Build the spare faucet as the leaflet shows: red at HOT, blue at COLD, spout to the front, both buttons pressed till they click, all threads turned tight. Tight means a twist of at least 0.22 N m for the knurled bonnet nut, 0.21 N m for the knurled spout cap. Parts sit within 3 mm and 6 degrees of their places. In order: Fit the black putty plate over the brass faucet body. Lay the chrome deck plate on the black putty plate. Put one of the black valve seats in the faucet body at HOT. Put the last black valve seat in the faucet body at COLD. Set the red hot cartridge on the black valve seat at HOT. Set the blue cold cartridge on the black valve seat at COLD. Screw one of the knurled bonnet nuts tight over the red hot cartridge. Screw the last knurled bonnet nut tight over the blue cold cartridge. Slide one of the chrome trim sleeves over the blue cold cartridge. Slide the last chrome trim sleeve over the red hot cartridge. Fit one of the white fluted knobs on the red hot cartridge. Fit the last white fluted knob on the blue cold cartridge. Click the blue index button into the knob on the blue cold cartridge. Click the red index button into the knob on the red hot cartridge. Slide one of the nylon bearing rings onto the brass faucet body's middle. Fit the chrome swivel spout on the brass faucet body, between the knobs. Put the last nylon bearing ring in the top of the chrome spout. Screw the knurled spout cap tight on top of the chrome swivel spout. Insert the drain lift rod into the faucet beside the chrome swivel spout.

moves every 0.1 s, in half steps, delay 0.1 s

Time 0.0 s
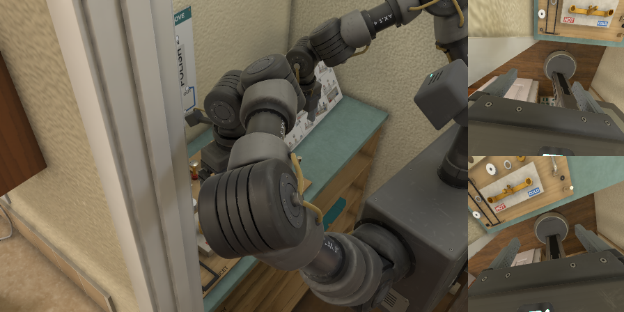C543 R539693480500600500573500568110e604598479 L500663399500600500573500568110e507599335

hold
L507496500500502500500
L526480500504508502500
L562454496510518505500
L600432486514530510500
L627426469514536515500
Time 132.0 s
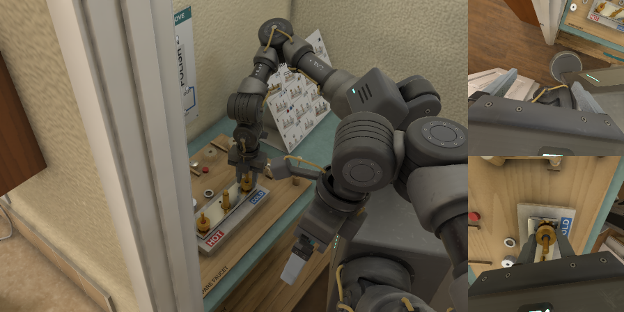C543 R509762496499600500590501456038e530666546 L528646352479598502554510584110e565598289

R502500500500610500500e496496496
R502500500500610500500
R502500500500610500500
R502500500500610500500
R502500500500612500500e500496502
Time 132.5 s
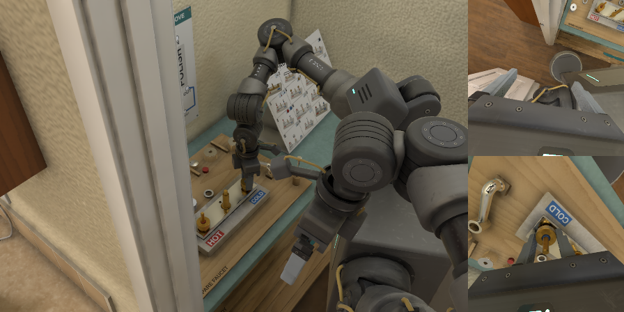C543 R509762496500600501517501401038e530666545 L528646352479598502554510584110e565598289

R502500500500612500500
R502500500500612500500
R502500500498610500500
R502500500498610500500e502498500
R502500500500610500500
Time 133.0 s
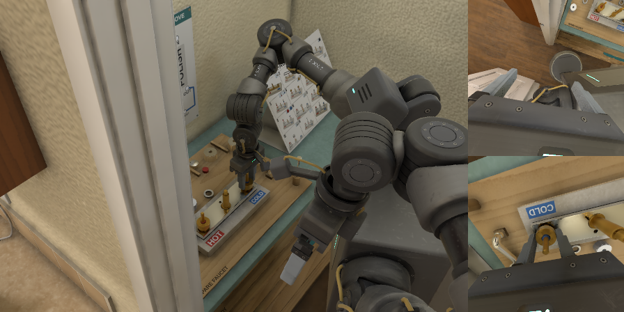C543 R509762496500600500429500430038e529666545 L528646352479598502554510584110e564598289

R502500500500610500500
R502500500500610500500
R502500500500600500500
R502500500500586500500e500498500
R502500500500578500500
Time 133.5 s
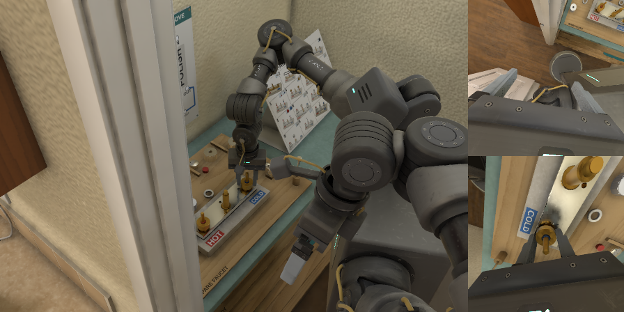C543 R509762496500600500401500512038e530666546 L528646352479598502554510584110e564598289

R502500500500576500500
R502500500500576500500
R502500500500574500500
R502500500498552500500e504496502
R502500500498524500500
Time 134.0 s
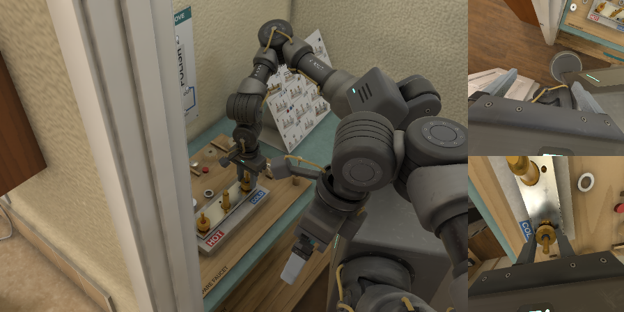C543 R509762496501600500427500568038e530667546 L528645352479598502554510584110e564598289

hold
hold
R500500500500524500500
R500500500500544498500
R500500500500538498500
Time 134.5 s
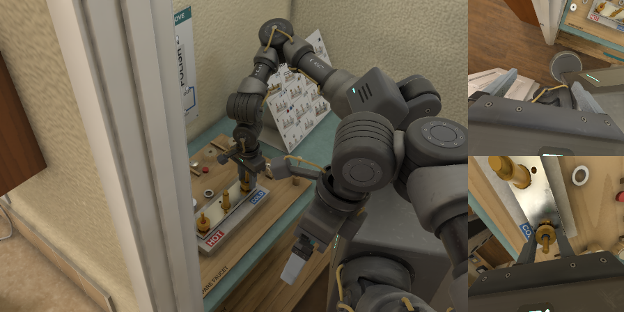C543 R509762496500600499437500578038e530666546 L528646352479598502554510584110e564598289

R500500498500518500500
hold
hold
hold
R500500500500502500513
hold
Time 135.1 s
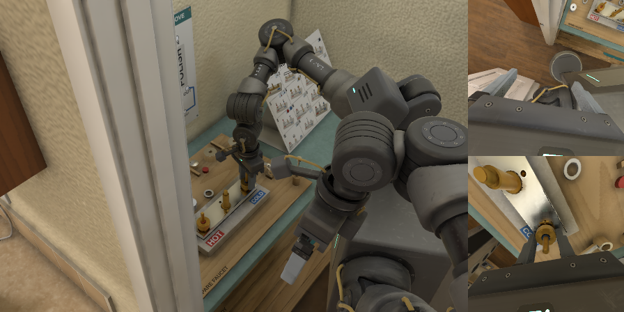C543 R509762496500600500446500584038e530666546 L528645352479598502554510584110e564598289

hold
hold
hold
hold
R500480500
R500458502500502500504
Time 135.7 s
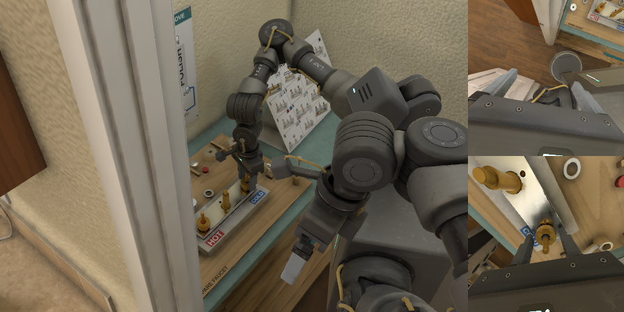C543 R509762496500600500447501585051e530666546 L528645352479598502554510584110e564598289

R497432514500506500500
R497422528500508500508
R491428558500514500500
R486444581500516500504e570466532
R481472601500520500500e569480530
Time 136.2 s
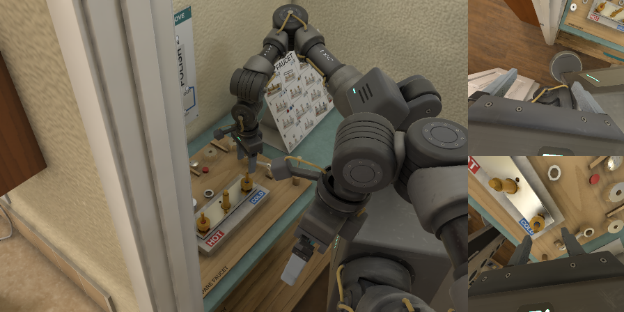C543 R508746504500600499453500589063e538657550 L528646352479598502554510584110e564598289

R478494607500520500500
R480514607500522500500
R480524607502522500500
R483536605502522500500
R481542603502520500503
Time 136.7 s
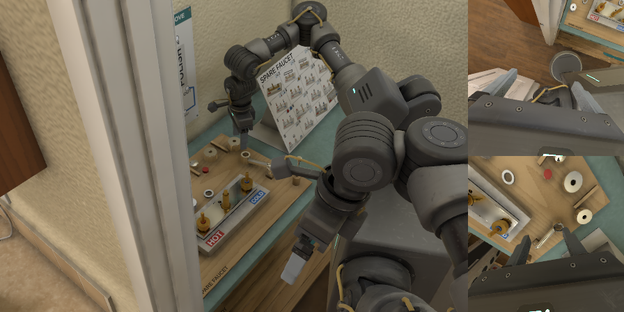C543 R503747530500600499470501595063e553658557 L528645352479598502554510584110e564598289

R481552597502520500500e502524504
R483556591502518500500
R486558575502514500500
R489556560502510500500
R492550538502508502500
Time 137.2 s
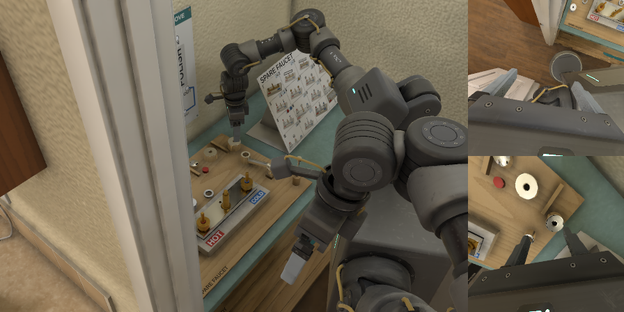C543 R499760552500600499484501599066e554665558 L528645352479598502554510584110e565598289

R495540522e498528502
R497524510e500524502
hold
hold
hold
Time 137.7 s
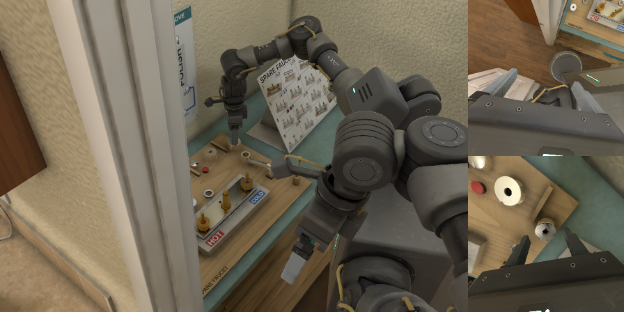C543 R498766556500600500487500599066e553670558 L528645352479598502554510584110e564598289

hold
R502512498
R504524498502500498500
R504536498
R500536498
